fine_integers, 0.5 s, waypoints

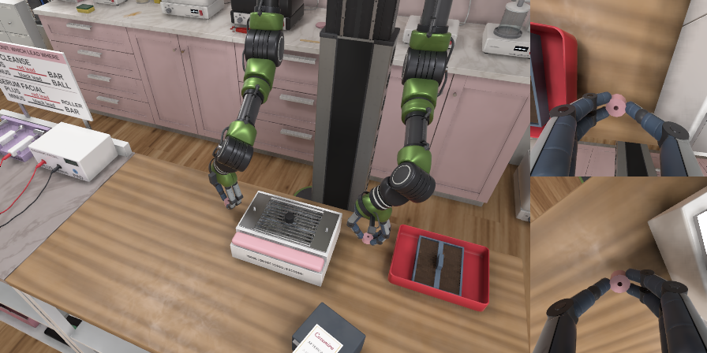R 513 -213 59, 0 0 -100, 40 92 0, 19, tips 0 -19 144, 12 18 146, -12 17 146. L 492 205 59, 0 0 -100, 7 -100 0, 18, tips 0 17 144, 12 -18 146, -12 -19 146. Base. Camera 1162 241 887, -65 -32 -69, -40 91 -5
51319,-21342,5923,6352,30723,55,1893,0,-1870,14447,1152,1795,14603,-1151,1672,14601,49192,20506,5925,-31347,-1166,-15,1784,0,1657,14407,1151,-1810,14630,-1152,-1865,14630,0,0,0

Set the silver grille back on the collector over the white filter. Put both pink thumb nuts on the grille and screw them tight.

51553,-20451,11585,-1211,31363,-38,324,0,-883,14135,1151,917,14368,-1152,871,14353,49559,19643,11198,-31038,-4517,20,291,0,28,13700,1151,-288,14059,-1151,-338,14060,16,-6,-2
